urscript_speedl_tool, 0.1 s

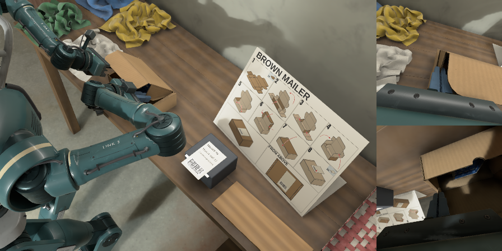R -139 986 819, 62 63 46, -56 -5 83, 2. L -252 985 967, 61 63 48, 64 -4 -76, 2. Base. Camera 1094, 0 81 58, 100 0 0

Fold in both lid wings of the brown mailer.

speedl(in_tool([0.013, -0.002, -0.010, 0.03, -0.11, -0.02]), a=5) # right
rq_move(255) # right
speedl(in_tool([-0.017, -0.001, -0.001, -0.06, 0.10, 0.07]), a=5) # left
rq_move(209) # left
set_base([0.000, 0.000, 0.00])
